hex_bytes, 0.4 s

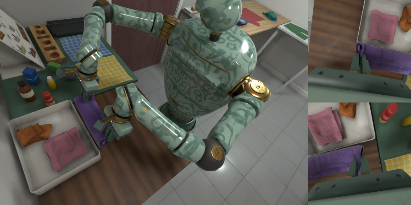R -176 583 437, -15 98 -10, -58 -1 81, 10. L -45 576 264, -24 95 -17, -59 0 81, 7. Base. Camera 716, 17 78 61, 98 -21 0

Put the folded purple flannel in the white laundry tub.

BC690D98C80F7F87C7FFFB759349D68017F17CCFFF800800800
